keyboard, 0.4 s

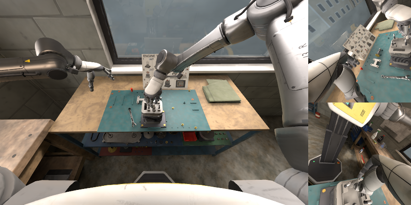R 0 445 359, -1 100 0, -62 0 -78, 6, tips 16 34 134, 17 67 136, 7 47 79, -11 44 71. L -286 373 447, 0 100 0, -58 0 -81, 104, tips 8 13 132, 25 -115 134, 7 -115 134, -11 -116 130. Base. Head 0 50. Camera 670, 0 77 64, 100 0 0

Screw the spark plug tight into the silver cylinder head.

R> a1 f1 s1 q14 x6 thumb 1 5 0 index 1 -6 0 middle 0 0 1 L> a1
